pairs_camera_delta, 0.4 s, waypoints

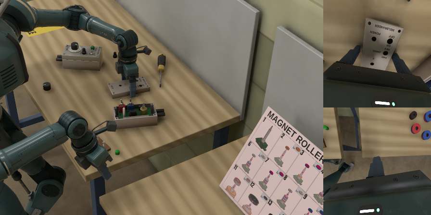R -156 189 1516, 34 69 63, 66 31 -69, 0. L -126 -81 2059, -2 78 63, 35 59 -72, 92. Base. Camera 1247, 2 -78 -63

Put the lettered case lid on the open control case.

R: position x=+0 y=+0 z=+0 rotation rx=+0.1 ry=+0.0 rz=+0.0 grip=+1 | L: position x=+0 y=+0 z=+0 rotation rx=+0.0 ry=-0.4 rz=-0.3 grip=-13 | base forward=+0 left=+0 turn_left=+0.0
